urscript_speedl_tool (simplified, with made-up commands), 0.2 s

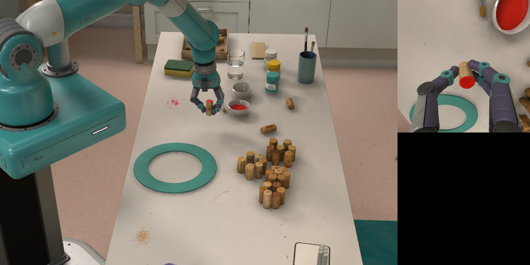R 21 943 1527, 7 99 8, 99 -7 -11, 12, tips 0 -13 122, 10 13 123, -10 13 123. Camera 1000, 0 56 83, 100 1 0

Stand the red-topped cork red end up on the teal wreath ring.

speedl(in_tool([-0.171, -0.112, -0.066, 0.00, 0.00, 0.00]), a=5)
rq_move(255)
set_thumb([0.000, 0.000, 0.000])
set_index([0.000, 0.000, 0.000])
set_middle([0.000, 0.000, 0.000])
